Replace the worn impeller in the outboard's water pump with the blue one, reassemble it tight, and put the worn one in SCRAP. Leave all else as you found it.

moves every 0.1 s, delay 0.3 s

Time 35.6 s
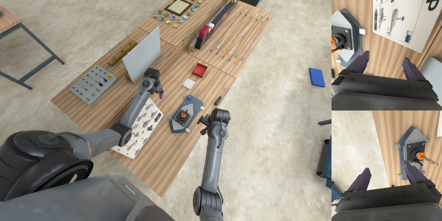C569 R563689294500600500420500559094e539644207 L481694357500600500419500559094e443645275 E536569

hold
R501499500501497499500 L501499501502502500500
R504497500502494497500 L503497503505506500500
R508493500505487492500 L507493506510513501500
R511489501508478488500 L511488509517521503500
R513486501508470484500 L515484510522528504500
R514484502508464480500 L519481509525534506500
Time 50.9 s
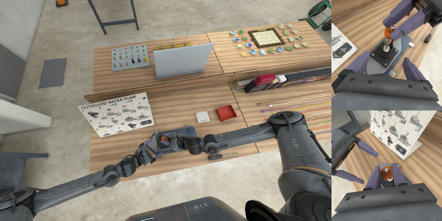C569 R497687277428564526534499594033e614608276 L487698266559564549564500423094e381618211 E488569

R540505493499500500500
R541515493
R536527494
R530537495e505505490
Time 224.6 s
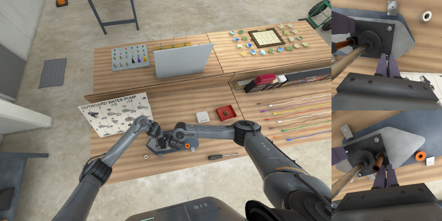C569 R512722269496600502600504503009e587628273 L487721284505600498400504496009e430639235 E488569

R500503500 L500503499
R500502500 L501503500
R500501500 L500504500
L500504500
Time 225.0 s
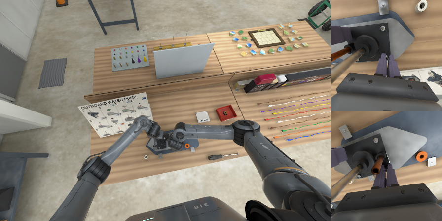C569 R512723269495600502600504503009e587628273 L487722284505600497401505514009e429638236 E488569

L500504500
hold
hold
R500501500500514501500 L500502499501514500500
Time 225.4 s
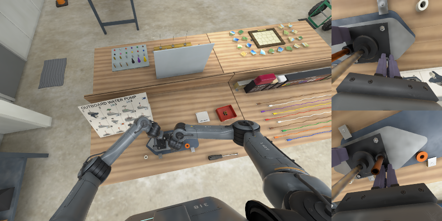C569 R512723269496600502600504503009e587629273 L487724284505600497401505514009e429638236 E488569

R500501500499531501500 L500502499502530499500e493491512
R500501500498544501500 L500501499502544499500
R500501500498554502500 L500501500502553499500
R500501500497559502500 L500501500503557499500
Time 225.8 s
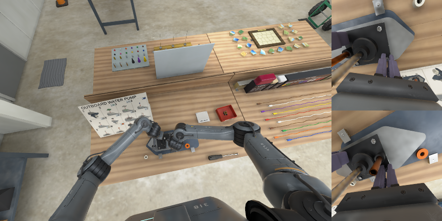C569 R512724269495600503599505488009e587629272 L487724284505600498404505529009e429638237 E488569

R500501500497559502500 L500501500503557498500
R500501500497559502500 L500501500503557498500
R500501500497560502500 L500501500503558499500
R499501500497560501500 L500501500503558499500
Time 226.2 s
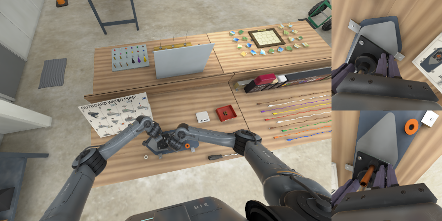C569 R512724269495600502560505420009e589635263 L487724284504600498454504589009e426632244 E488569

R499501500497559501500 L500501500503557499500
R499501499497559502500 L500501499503557499500e501482518
R499501499497559502500 L500501499503557499500
R499501499497559502500 L500501499503558498500
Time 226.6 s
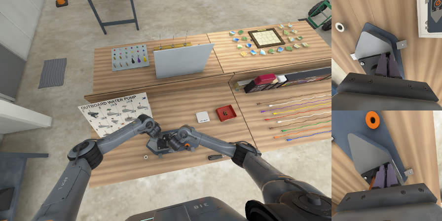C569 R513724269496600503476502403009e590642250 L487724284505600498538501593009e424625251 E488569

R499501500497560502500e493509463 L500501499502558498500
R499500500497560503500 L500501499503557499500
R499500500497559503500 L500501499503557499500
R499500499497559502500 L500501499503557498500
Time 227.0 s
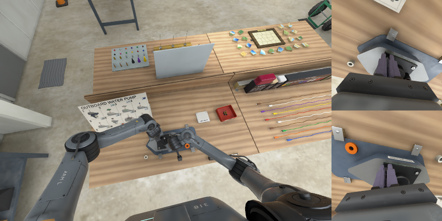C569 R513724269496600503410498457009e587648234 L487724284505600498595496530009e425618259 E488569

R499500499497559502500 L500501499503558498500
R499500499497559503500e493501476 L500500500503557499500
R499500499497558503500 L500500500502556499500
R499500499497549502500 L500500500502547499500e508490507
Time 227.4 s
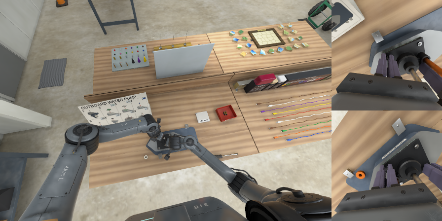C569 R513724269496600503410495543009e584650219 L487724284505600498585495447009e428610265 E488569

R499500499497538502508 L500500500502536499508
R499500499498522501500 L500500500501521499500e501499501
R499500499499509501500 L500500500501508500500
L500500500500502500500
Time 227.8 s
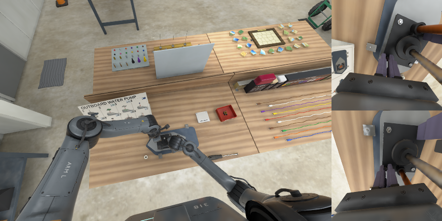C569 R513724269496600503466496594009e582650211 L487724284504600498524497403009e432603270 E488569

R499500499500498500500 L500500500500498500500e497505497
R499500501501483500500 L500500500500483500500e491512492
R500500501502466499500 L500501500499466501500
R500501500502453499500 L500501500498453501500
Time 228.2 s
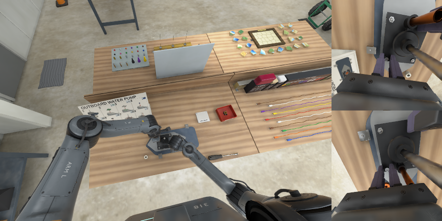C569 R512724269495600502480497598017e580650208 L487724284504600497511497401017e432603270 E488569

R500501500502446499500e505500520 L500501500497445501500
R500501500503443499500 L499501500497442501500
R501500501503442498500 L500500501498442502500
R501500500502442498500 L500500500498442502500
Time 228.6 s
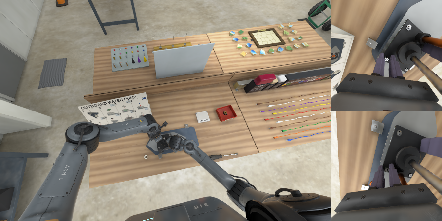C569 R512724269495600503431494572017e582650212 L487724284505600498562495422017e428609266 E488569

R500500500502442499500e505496534 L500501500497442501500
R500501500502442499500 L500501500497441501500
R501501501503442498500 L501500500498441502500
R500501500503442498500 L500501499498442502500
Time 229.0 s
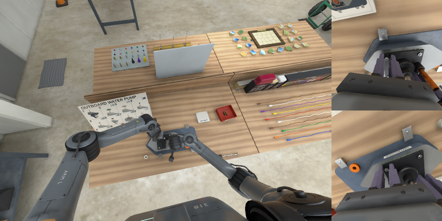C569 R512724269495600503400495492017e585650224 L487724284504600498600496499017e425617259 E488569

R500500500502442498500 L499501499497442501500
R500500500502442498500 L500500500497442501500
R500501500502442499500 L501500501498442501500
R501501500502442499500 L501501500498442502500
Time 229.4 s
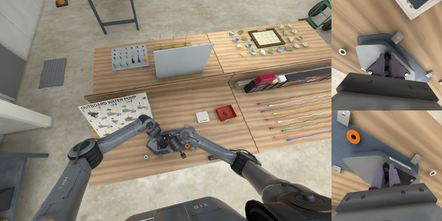C569 R512724269495600503444500417017e589646241 L487725283504600498564499577017e424625252 E488569

R501500500502442498500 L500501500497441502500
R499500500503442499500 L501500500497441501500
R499500500503444499500 L500501500498443501500
R500500500502450499500 L500501499498450501500
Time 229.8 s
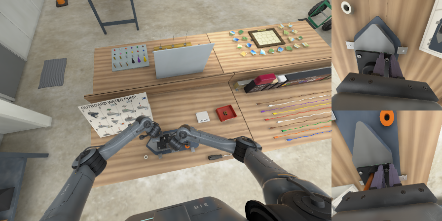C569 R513724269495600502529504404017e590639256 L487725284504600498480503598017e426632244 E488569

R500500500501459499490e495487520 L500500500498459501490e506508489
R500500501501475499500 L500500500499475501500
R500500501501490500500 L500500501500491501500
R500501499500498500500 L500500499500498500500
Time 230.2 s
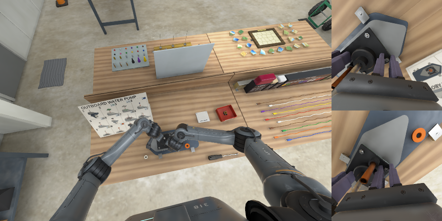C569 R512724269495600503589505454017e589633266 L487725284505600498416505553017e429638236 E488569

R500501499499503500500 L500500499500503500500
R500501499499517501500 L500500499501517499500
R500500499499534501497 L500500499501534499497
R499500499498548501500 L500500499502547499500
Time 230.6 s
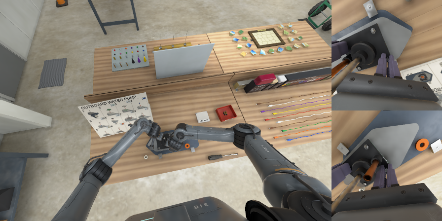C569 R512724270496600503595505468009e588631270 L487725284504600498408505540009e430640234 E488569

R499500499497555502500 L500500499502555499500
R499500499497559502500 L500500500502558499500
R499500499497559502500 L500500500502558498500
R498500499497559502500 L500500500503558498500
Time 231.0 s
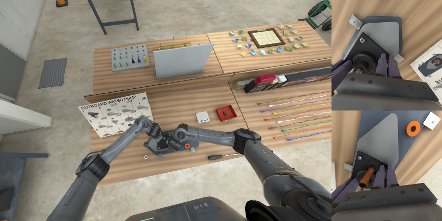C569 R513724269496600503564505423009e589635264 L487725284504600498444504583009e428636239 E488569

R498500499497560502500 L500500500503559498500
R498500500497560503500 L500500500503559499500
R498500500497559503500e497512466 L500500500503558499500
R498500500497559502500 L500500500503558498500
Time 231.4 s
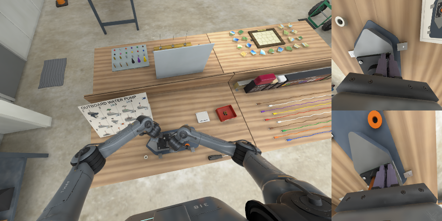C569 R513724269496600503481502402009e590641252 L487725284505600497529501596009e425630247 E488569

R498500500497559502500 L500500500503559498500
R498500500497560502500 L500500500503559498500e502480518
R498500501497559503500 L500500500503558498500
R499500501497559503500 L500500500503558498500
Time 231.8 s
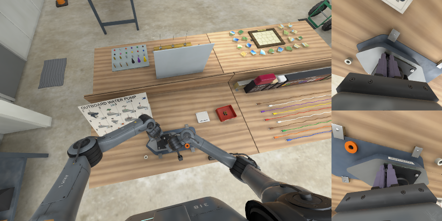C569 R513725269496600503412498453009e588647236 L487725284504600497592497538009e425623254 E488569

R499500501497559502500 L500500500503558498500
R499500501497559502500e493502475 L500500500503559499500
R499500500497558503500 L500499500503557499500
R500500500497551502500 L500499500502551498500
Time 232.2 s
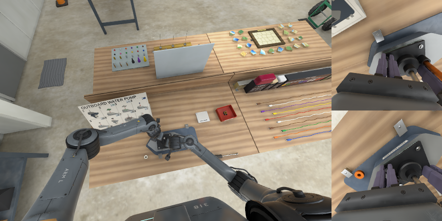C569 R513725269496600503408495539009e584650220 L487725284505600498588495452009e426615261 E488569

R500500500498541502508 L500499500502541499508
R500500500499524501500 L500499500501525499500
R500500500499509500500 L500499500500510499500
R500500500500502500500
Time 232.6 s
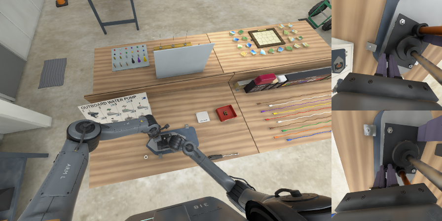C569 R512724269495600502465496594009e581650211 L487725284504600498527497404009e430607267 E488569

L500500501500500500500
hold
hold
hold
